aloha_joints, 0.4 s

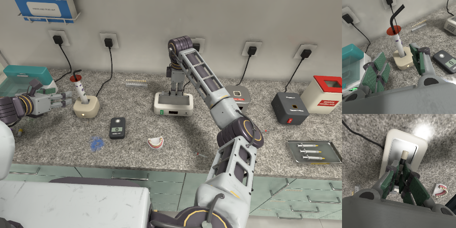R joints 66 30 -54 73 -117 105 -57, 684 -219 110, -1 0 -100, -100 0 1, 11. L joints 110 83 -119 143 -149 50 -109, 535 235 194, 82 -19 -54, -22 -98 1, 60. Torso joints 351. Camera 11 -194 743, 65 -1 -76, 4 -100 4
[1.916, 1.452, -2.072, 2.491, -2.606, 0.868, -1.905, 0.54, 1.156, 0.520, -0.939, 1.276, -2.043, 1.837, -0.989, 0.10, 0.351]

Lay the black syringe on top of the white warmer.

[1.916, 1.452, -2.072, 2.491, -2.606, 0.868, -1.905, 0.54, 1.134, 0.519, -0.953, 1.267, -2.051, 1.804, -0.997, 0.00, 0.351]
